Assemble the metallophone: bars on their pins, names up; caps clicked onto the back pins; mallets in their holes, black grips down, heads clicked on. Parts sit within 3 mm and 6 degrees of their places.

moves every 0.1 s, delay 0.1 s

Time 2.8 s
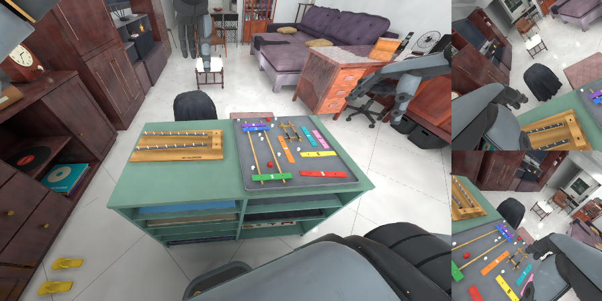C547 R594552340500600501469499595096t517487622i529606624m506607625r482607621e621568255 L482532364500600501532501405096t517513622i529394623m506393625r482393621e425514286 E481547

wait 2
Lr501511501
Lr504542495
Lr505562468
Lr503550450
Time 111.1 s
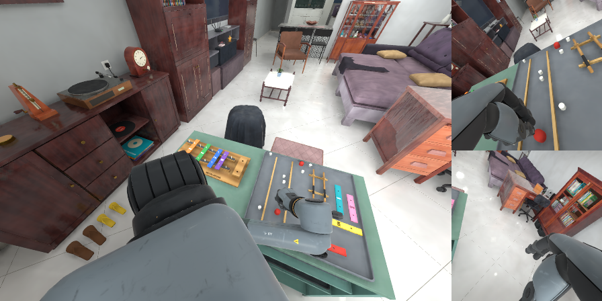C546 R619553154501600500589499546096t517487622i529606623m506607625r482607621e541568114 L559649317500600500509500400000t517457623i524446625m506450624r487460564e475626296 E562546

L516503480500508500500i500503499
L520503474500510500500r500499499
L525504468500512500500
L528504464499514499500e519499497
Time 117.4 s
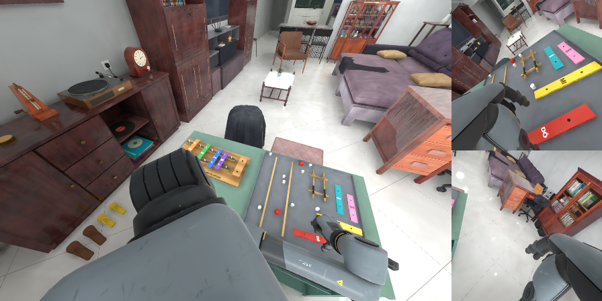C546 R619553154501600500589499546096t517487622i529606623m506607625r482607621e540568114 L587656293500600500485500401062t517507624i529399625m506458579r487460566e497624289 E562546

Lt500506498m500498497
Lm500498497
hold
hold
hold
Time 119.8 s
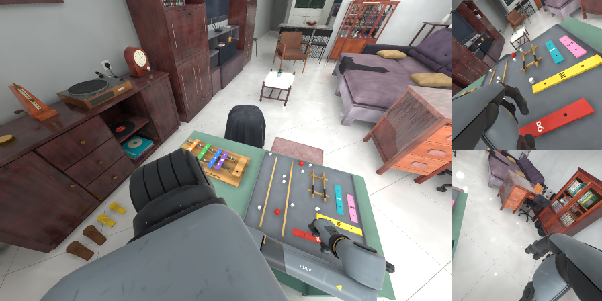C546 R619553154501600500589499546096t517487622i529606623m506607625r482607621e540568114 L587661292500600500490500400019t517478607i526430608m506456574r487460566e497624287 E562546

L500502500
hold
hold
hold
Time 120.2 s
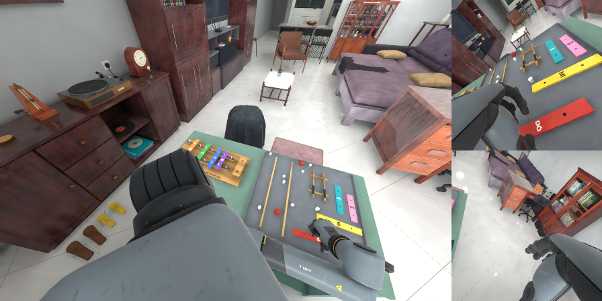C546 R619553154501600500589499546096t517487622i529606623m506607625r482607621e540568114 L587661292500600500491500400019t517478608i526430609m506456575r487460567e497624287 E562546

L502504501
L504510502
L504513502
L503515502
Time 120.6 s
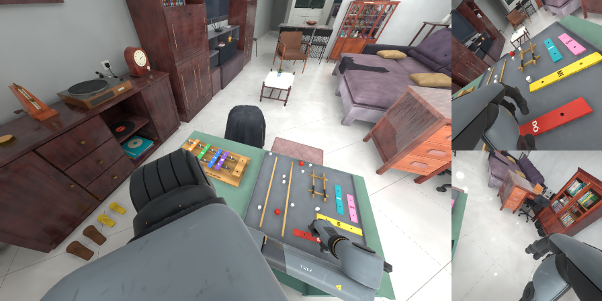C546 R619553154501600500589499546096t517487622i529606623m506607625r482607621e540568114 L588664292500600500491500400019t517478608i526430609m506456575r487460567e498624287 E562546

L501513501
L500510501
L500505500
hold
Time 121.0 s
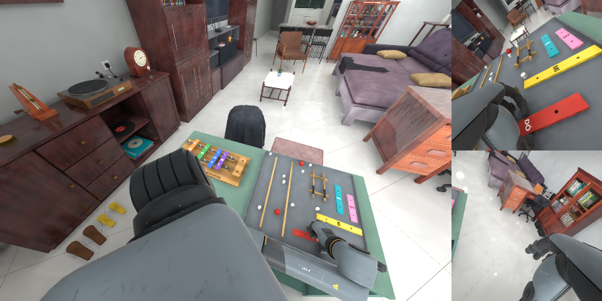C546 R619553154501600500589499546096t517487622i529606623m506607625r482607621e540568114 L589669293500600500491500400019t517478608i526430609m506456575r487460567e498624287 E562546

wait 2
Lt500495500i500505500
hold
Li500505500
Lt500498500i500505500
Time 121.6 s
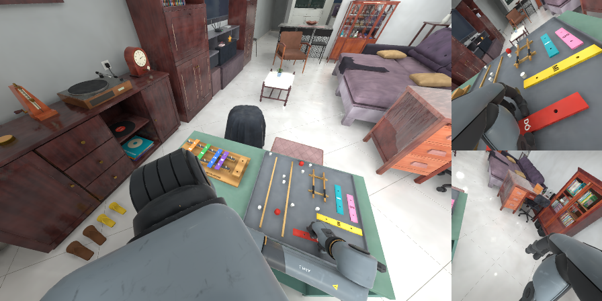C546 R619553154501600500589499546096t517487622i529606623m506607625r482607621e540568114 L589669293500600500491500400013t517474608i526434609m506456575r487460567e498624287 E562546

Lt500498500i500505500
Lt500502500i500501500
Lt500500499i500502499m500500499r500500499
Lt501497498i500503498m500500497r500500497
hold
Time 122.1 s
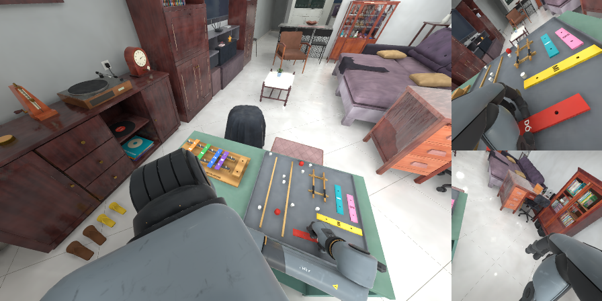C546 R619553154501600500589499546096t517487622i529606623m506607625r482607621e540568114 L589669293500600500491500400012t517475608i525437609m506456575r487460567e498624287 E562546

Lt501496499i500504498m500500497r500500497
Lt500496499i499505498m500500497r500500497
Li499506498m500500497r500500497
Lt500495498i499507497m500500497r500500497
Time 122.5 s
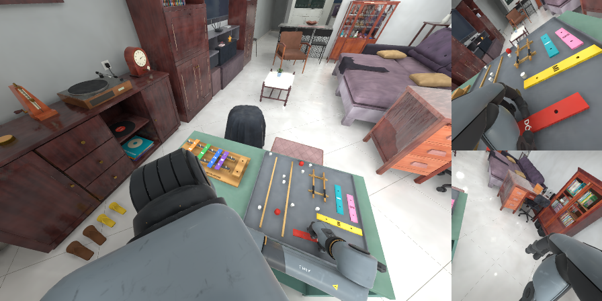C546 R619553154501600500589499546096t517487622i529606623m506607625r482607621e540568114 L589669293500600500491500400010t518473608i525437609m506456571r487460563e498624287 E562546

hold
L500499500m500500497r500499497
L500496500e501500504
L500492500m500500497r500499498
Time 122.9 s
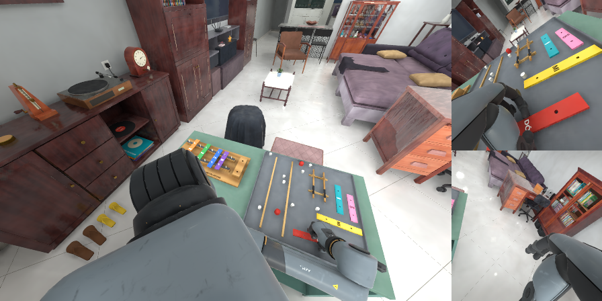C546 R619553154501600500589499546096t517487622i529606623m506607625r482607621e540568114 L589669293500600500491500400010t517473608i525437609m506456568r487459559e498624287 E562546

L500490501
L500489500m500499498r500499499
L500489500
L500492500
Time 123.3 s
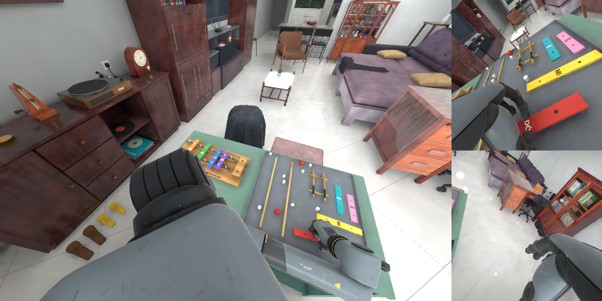C546 R619553154501600500589499546096t517487622i529606623m506607625r482607621e541568114 L589665293500600500491500400010t517473608i525437609m506456564r487458557e499624288 E562546

hold
hold
hold
L499493501
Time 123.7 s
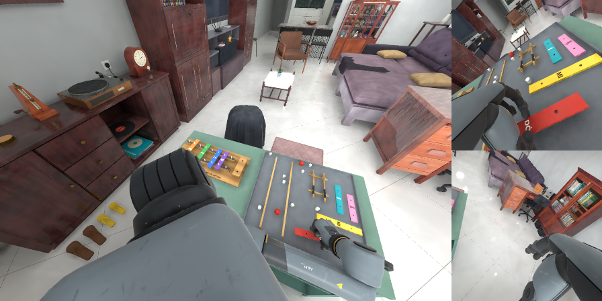C546 R619553154501600500589499546096t517487622i529606623m506607625r482607621e540568114 L589663293500600500491500400010t517473608i525437609m506455564r486458557e499623288 E562546

L497487502500499500500
L490484508500497500500
L481484515500495500500
L471489523500493500500
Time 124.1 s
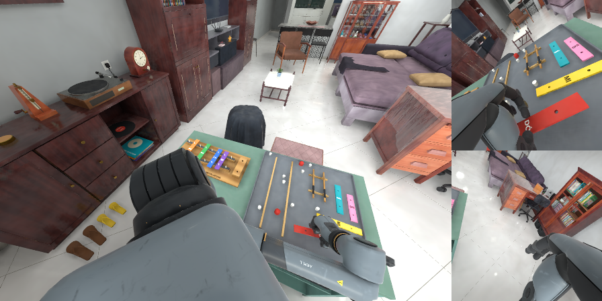C546 R619553154501600500589499546096t517487622i529606623m506607625r482607621e540568114 L585658295500600500494500400010t517473608i525437609m506455564r486458557e497624288 E562546

L464495528500491500500
L460498532499489500500e469504509
L459498533499489500500e468502510
L459498533500489500500e468501507
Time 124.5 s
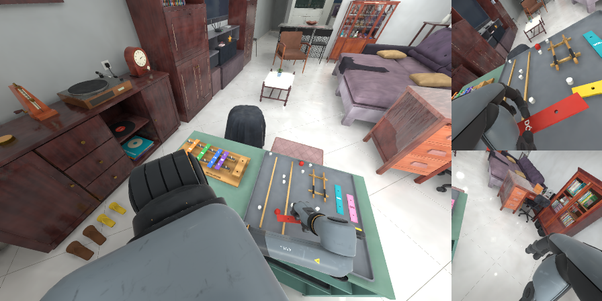C546 R619553154501600500589499546096t517487622i529606623m506607625r482607621e540568114 L568655310501600499510499401010t517473608i525437609m506455564r486458557e482626292 E562546

L459498533500489501500e468500504
L458498533500489501500e469499503
L458498533500489500500e469498500
L459498533500489500500e473499490
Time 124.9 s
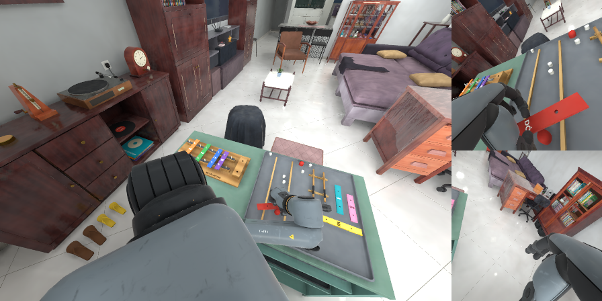C546 R619553154501600500589499546096t517487622i529606623m506607625r482607621e540568114 L549654324501600498526498404010t517473608i525437609m506455564r486458557e468626294 E562546

L459498532500489501500e475498488
L458499532501489501500
L458498533501489500500
L458498533500489500500
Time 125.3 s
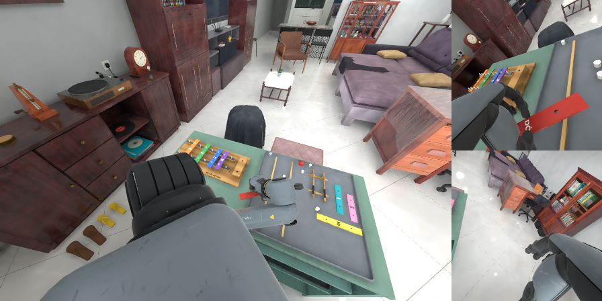C546 R619553154501600500589499546096t517487622i529606623m506607625r482607621e540568114 L533654337501600499540498408010t517473608i525437609m506455564r486458557e459625291 E562546

L459498533500489501500
L459498533500489501500e482494502
L459498532500489500500e483494503
L459498532500489500500e485495501
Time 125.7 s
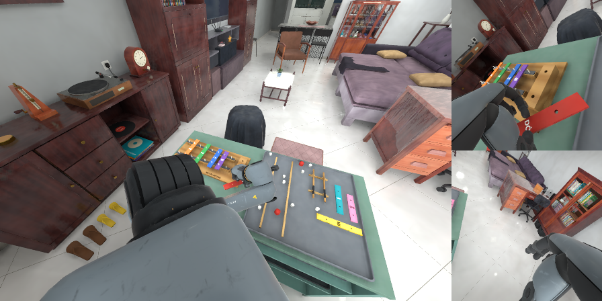C546 R619553154501600500589499546096t517487622i529606623m506607625r482607621e540568114 L513653354502600498557497418010t517473608i525437609m506455564r486458557e449622290 E562546

L458498533500489500500e488495502
L458498533500490500500
L458498533500490501500
L459497532501489501500
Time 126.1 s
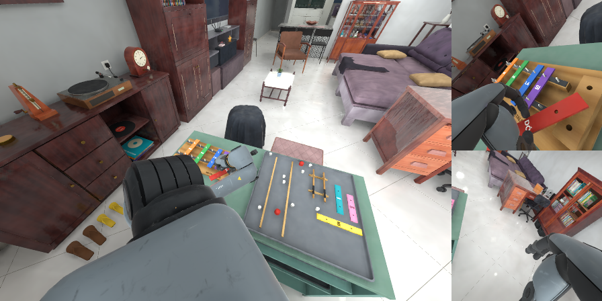C546 R619553154501600500589499546096t517487622i529606623m506607625r482607621e541568114 L497652366503600497567496426010t517473608i525437609m506455564r486458557e445620291 E562546

L459497532501489500500e494496509
L459498533500489500500e494495512
L458498533500489500500e497496514
L458498533500489500500e498496515
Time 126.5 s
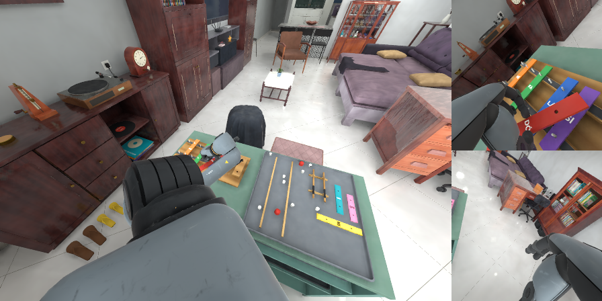C546 R619553154501600500589499546096t517487622i529606623m506607625r482607621e541569114 L479651381503600498579496439010t517473608i525437609m506455564r486458557e443619295 E562546

L459498532500489501500e498495517
L459497533500489501500e498494520
L459497532500490500500e499493521
L459498532500490500500e499492522
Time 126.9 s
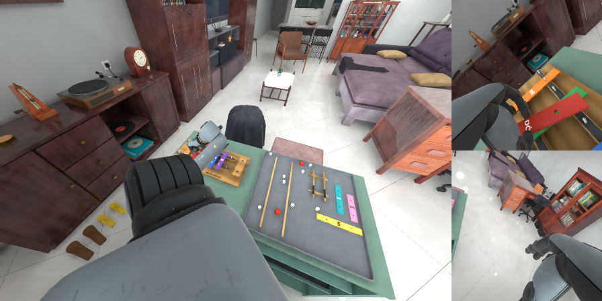C546 R619553154501600500589499546096t517487622i529606623m506607625r482607621e540568114 L458650397504600497589496454010t517473608i525437609m506455564r486458557e442615305 E562546

L459498532501489501500e500490524
L460498531501489501500e501489525
L464499529500491500500e502488525
L471504523500493500500e503490520
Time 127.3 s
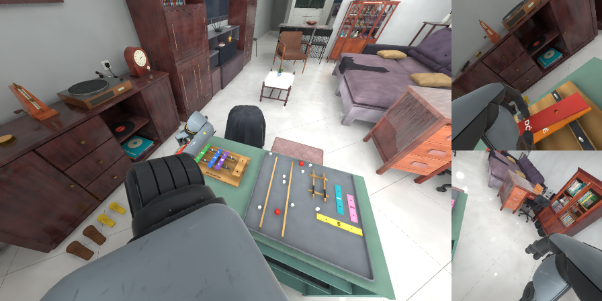C546 R619553154501600500589499546096t517487622i529606623m506607625r482607621e541568114 L443650410504600497594495468010t517473608i525437609m506455564r486458557e443612313 E562546

L479509516501494501500e503493514
L489511509
L496510503
L499506501
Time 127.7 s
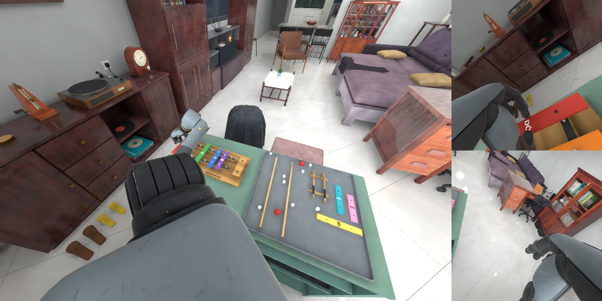C546 R619553154501600500589499546096t517487622i529606623m506607625r482607621e541568114 L435654416504600498596496474010t517473608i525437609m506455564r486458557e444609320 E562546

hold
hold
hold
L502502498
L504504497501499501500
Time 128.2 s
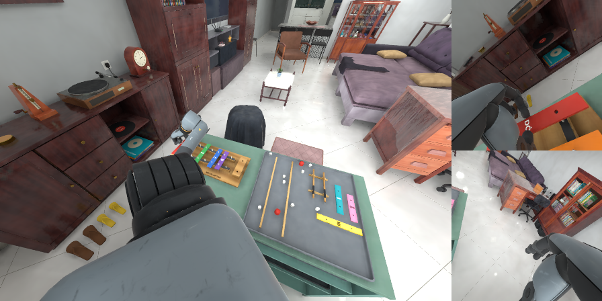C546 R619553154501600500589499546096t517487622i529606623m506607625r482607621e541568114 L435655416504600498596496474010t517473608i525437609m506455564r486458557e444609320 E562546

L503505498
L502506499
L501507499
L500507500
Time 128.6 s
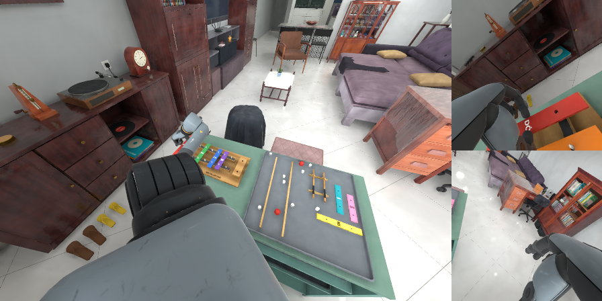C546 R619553154501600500589499546096t517487622i529606623m506607625r482607621e540568114 L436657415503600499597497475010t517473608i525437609m506455564r486458557e445610319 E562546

L500507500
L500507500
hold
L500501500
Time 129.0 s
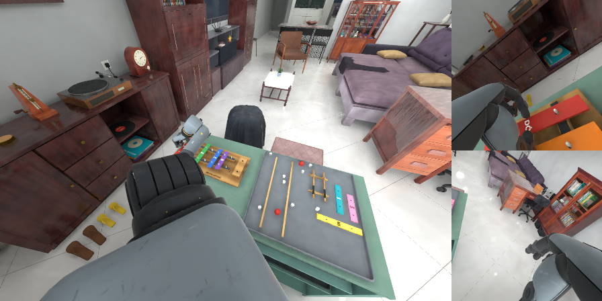C546 R619553154501600500589499546096t517487622i529606623m506607625r482607621e541568114 L436660415503600499597497475010t517473608i525437609m506455564r486458557e446610319 E562546

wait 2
Lt501497499i500504498
Lt500501500i500501500
Li500499500
Lt500502500i500498500
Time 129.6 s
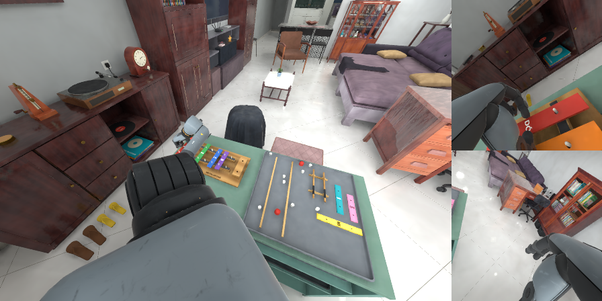C546 R619553154501600500589499546096t517487622i529606623m506607625r482607621e541568114 L436661415503600499597497475011t517474608i525437609m506455564r486458557e446610319 E562546

Lt500503500i500496500m500500501
Lt500501500i500496500m500501505r500501505
Lm500500506r500502506
Lm500500506r500502507
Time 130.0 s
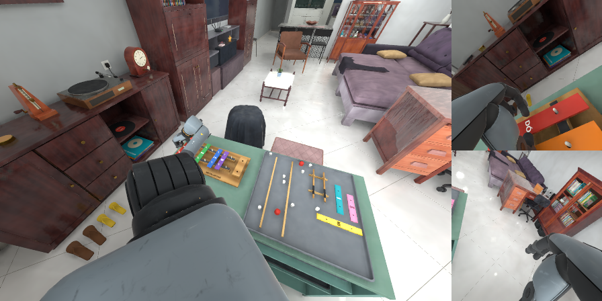C546 R619553154501600500589499546096t517487622i529606623m506607625r482607621e541568114 L436661415503600499597497475015t517475608i526433609m506456568r487459561e446610319 E562546

Lm500500505r500501505
Lm500501504
L500497500t501500500m500500503
L500490500m500500502r500500501
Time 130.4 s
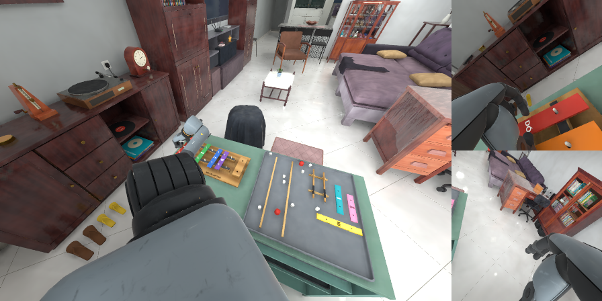C546 R619553154501600500589499546096t517487622i529606623m506607625r482607621e541568114 L436660415503600499597497475014t517475608i526432609m506456573r487460566e446610319 E562546

L502481501
L506474501500501500500
L519473503500504500500
L536477506499507500500
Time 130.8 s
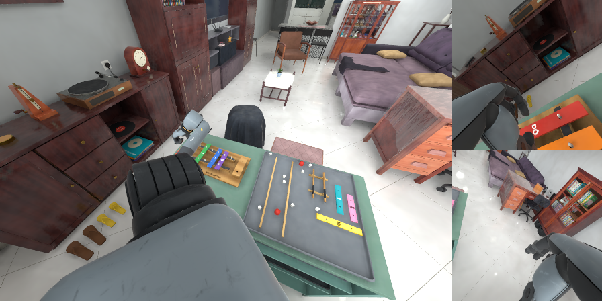C546 R619553154501600500589499546096t517487622i529606623m506607625r482607621e541568114 L438651416503600499596497473015t518475608i526432609m506456575r487460567e445610319 E562546

L552485509499510500500e514499512
L563494509500512500500e518500512
L567501506500513500500e522502510
L568503501500513500500e524504508
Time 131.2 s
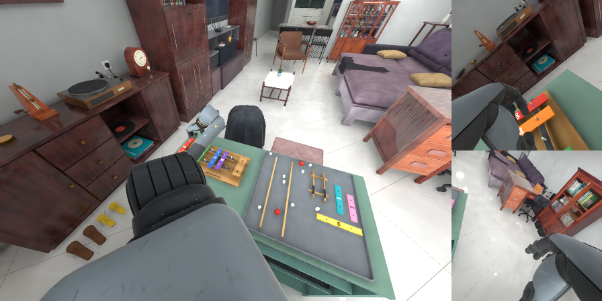C546 R619553154501600500589499546096t517487622i529606623m506607625r482607621e540568114 L466647419502600499590498456015t518475608i526432609m506456575r487460567e453610325 E562546

L568503495500513500500e524505505
L568503491500513499500e524506503
L567503489500513499500e524505502
L567504486500513499500
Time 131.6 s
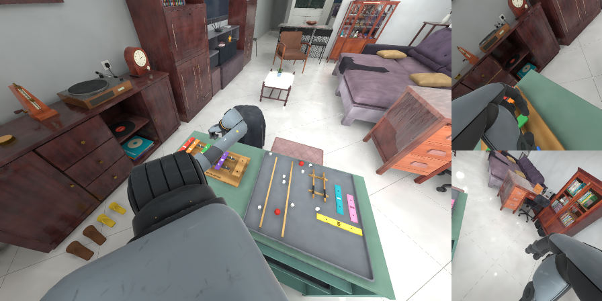C546 R619553154501600500589499546096t517487622i529606623m506607625r482607621e540568114 L492648416502600498581498441015t518475608i526432609m506456575r487460567e461611326 E562546

L567503484500513500500
L566503482500513500500
L565503480500513499500
L564504478499513499500
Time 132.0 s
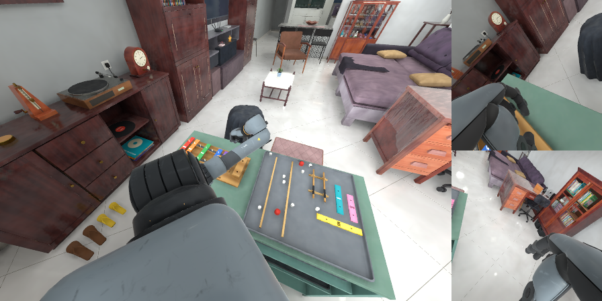C546 R619553154501600500589499546096t517487622i529606623m506607625r482607621e540568114 L521649409501600498568498427015t518475608i526432609m506456575r487460567e473613326 E562546

L563503475500513499500e526500499
L562503471500513499500
L559503467500513500500
L557503462500514500500
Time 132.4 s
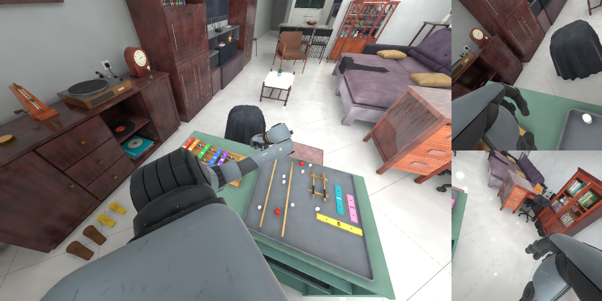C546 R619553154501600500589499546096t517487622i529606623m506607625r482607621e541568114 L552651395501600498550498413015t518475608i526432609m506456575r487460567e489614324 E562546

L553503457500514499500
L549502453500513499500
L547502451500512499500e518502487
L545503450500513500500e518501488
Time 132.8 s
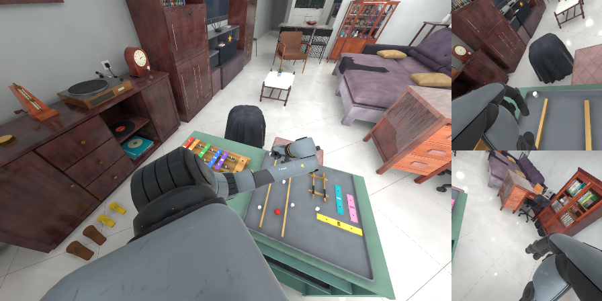C546 R619553154501600500589499546096t517487622i529606623m506607625r482607621e540568114 L574652374501600498532498405015t518475608i526432609m506456575r487460567e498615318 E562546

L544503448500513500500e520501485
L544503447500513500500e521500483
L542502447500513499500e521498483
L540502445500513499500e520495490
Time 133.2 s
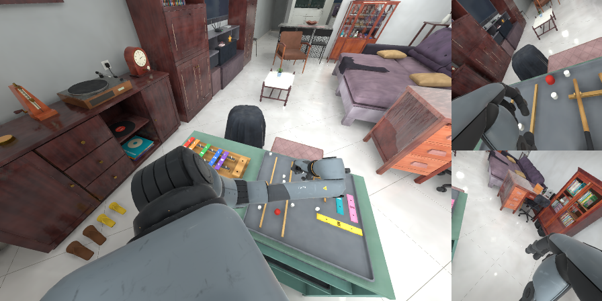C546 R619553154501600500589499546096t517487622i529606623m506607625r482607621e540568114 L591653354500600499514499401015t518475608i526432609m506456575r487460567e505615313 E562546

L537502443500513499500e519494491
L533503442500513500500e519496485
L528503441500512500500e517498480
L523502441500512500500e514499479
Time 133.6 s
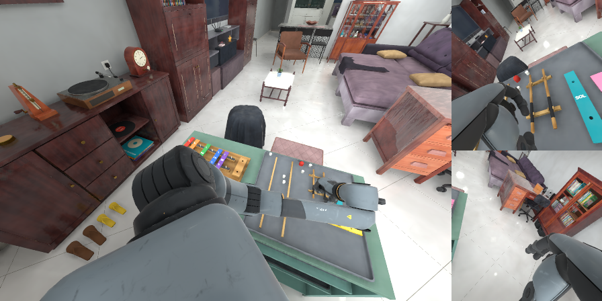C546 R619553154501600500589499546096t517487622i529606623m506607625r482607621e540568114 L607654328500600500495500400015t518475608i526432609m506456575r487460567e514613307 E562546

L518505448500510500500e511499481
L513510460500508499500e508499484
L508514475500505499500
L504515488
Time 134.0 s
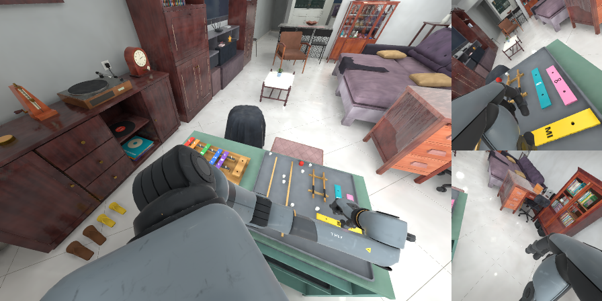C546 R619553154501600500589499546096t517487622i529606623m506607625r482607621e540568115 L614658308500600500481500402015t518475608i526432609m506456575r487460567e519612299 E562546

L501511496499501500500
hold
hold
hold
hold
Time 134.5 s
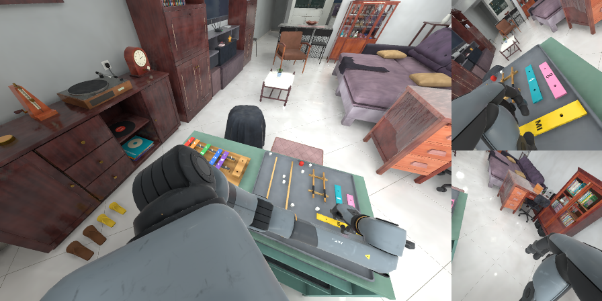C546 R619553154501600500589499546096t517487622i529606623m506607625r482607621e540568114 L614661306500600500480500402015t518475608i526432609m506456575r487460567e520612297 E562546

L502505501t499502500i500498500
L504510502i500497500
L505513502t500502500
L504514502
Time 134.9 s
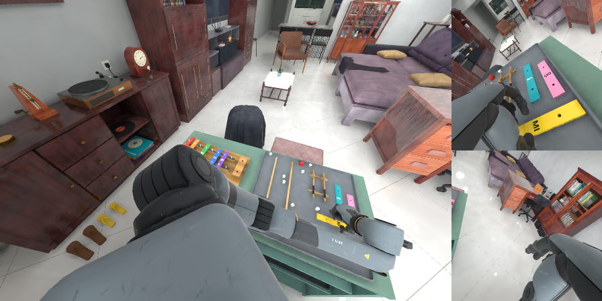C546 R619553154501600500589499546096t517487622i529606623m506607625r482607621e540568114 L616665307500600500480500402018t517477608i526430609m506456575r487460567e521612296 E562546

L502513501
L500509500
L500505500
hold
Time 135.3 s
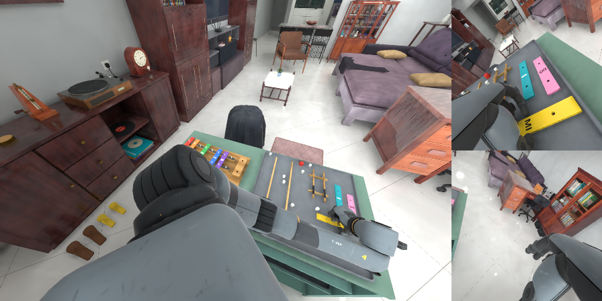C546 R619553154501600500589499546096t517487622i529606623m506607625r482607621e540568114 L616669307500600500480500402018t517477608i526429609m506456575r487460567e522611295 E562546

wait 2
Lt500495500i500505500
hold
Li500505500
Li500505500
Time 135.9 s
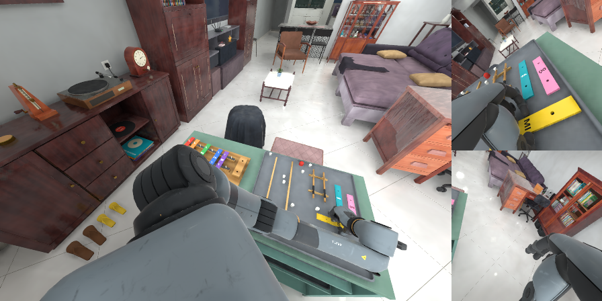C546 R619553154501600500589499546096t517487622i529606623m506607625r482607621e540568114 L616669307500600500480500402013t517474608i526433609m506456575r487460567e522611295 E562546

Lt500503500i500505500
Lt500502499i500502499
Lt500498499i500502498m500500498r500500498
Lm500500497r500500497
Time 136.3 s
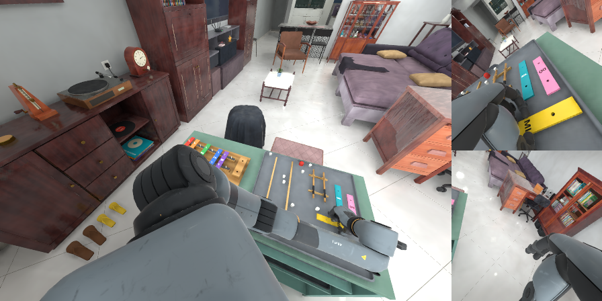C546 R619553154501600500589499546096t517487622i529606623m506607625r482607621e540568114 L616669307500600500480500402012t517475608i525437609m506456575r487460567e522611295 E562546

Lt501495499i500503499m500500497r500500497
Lm500500497r500500497
Li500504499m500500497
Lm500500497r500499498
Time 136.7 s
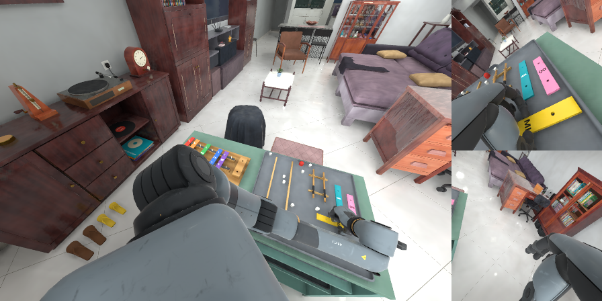C546 R619553154501600500589499546096t517487622i529606623m506607625r482607621e541568114 L616669307500600500480500402010t517473608i525436609m506456571r487460563e522611295 E562546

Lt500496499i499505498m500500497r500499498
Lt500495498i499507497m500500497r500499498
L500499501
L500496501t500494498m500500497r500499497
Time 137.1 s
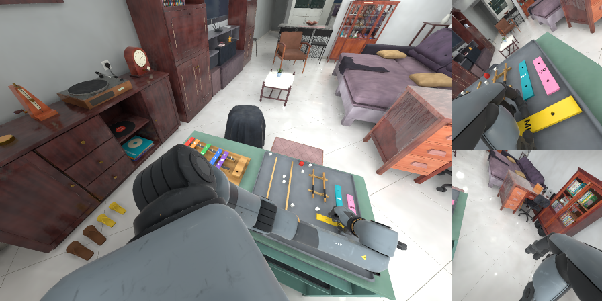C546 R619553154501600500589499546096t517487622i529606623m506607625r482607621e541568114 L616669307500600500480500402010t517473608i525437609m506456567r487459560e522611295 E562546

L500492500
L500489500
L499489500
L499490500
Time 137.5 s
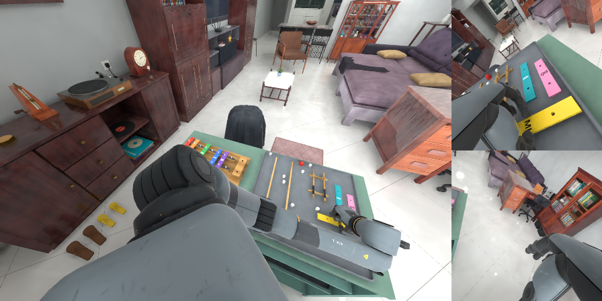C546 R619553154501600500589499546096t517487622i529606623m506607625r482607621e540568114 L616666307500600500480500402010t517473608i525437609m506456564r487458558e521611296 E562546

L500493500
Lt501494497m500499499r500499499
hold
hold
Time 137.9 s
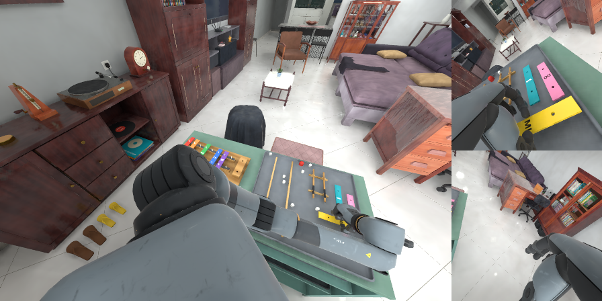C546 R619553154501600500589499546096t517487622i529606623m506607625r482607621e540568114 L616663307500600500480500402010t517473608i525437609m506456564r486458557e521611296 E562546

L499493500
L497486502500499500500
L489484507500497500500
L479484513500494500500
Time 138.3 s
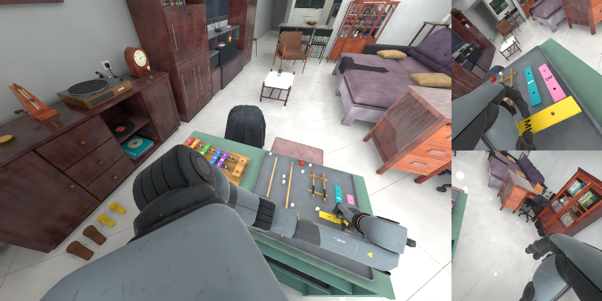C546 R619553154501600500589499546096t517487622i529606623m506607625r482607621e540568114 L616660307500600500480500402010t517473608i525437609m506455563r486457557e521612297 E562546

L467489520500491500500e476512513
L459495525500489500500
L455497528499488501500
L455498528499488501500
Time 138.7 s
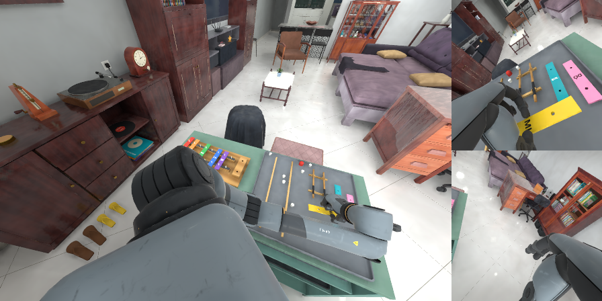C546 R619553154501600500589499546096t517487622i529606623m506607625r482607621e540568114 L603656315501600500492500400010t517473608i525437609m506455563r486457557e511617301 E562546

L454498528500488500500
L453498529500487500500
L454498528500487501500e468506507
L454498528500487501500e469504507
